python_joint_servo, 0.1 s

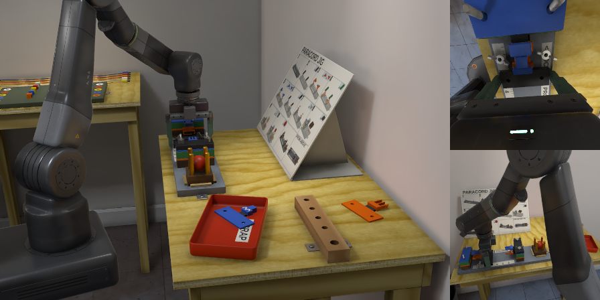R joints -35 31 92 0 58 -40, 472 205 854, 0 0 -100, 97 -26 0, 105. Torso joints 338. Base. Camera -15 -1214 1395, 36 86 -36, 92 -40 -2
arm.servo_j([-0.605, 0.538, 1.599, -0.004, 1.005, -0.704])
arm.gripper.move(0.105)
torso.move(0.338)
base.move(0.000, 0.000, 0.000)

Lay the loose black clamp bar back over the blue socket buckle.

arm.servo_j([-0.604, 0.537, 1.600, -0.004, 1.006, -0.704])
arm.gripper.move(0.065)
